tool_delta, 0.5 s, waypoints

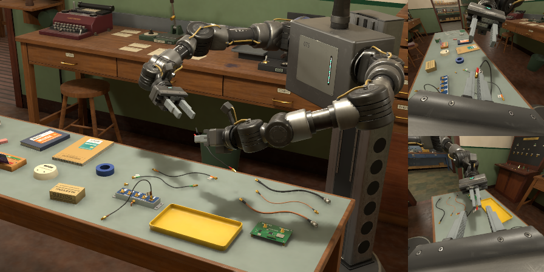R -48 615 1582, 55 31 -77, -73 -26 -63, 44. L 1 664 1506, -68 34 65, 74 26 62, 7. Camera 849, 1 40 92, 100 -2 0

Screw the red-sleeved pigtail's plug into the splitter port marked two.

R498500502 L500500501500504500493
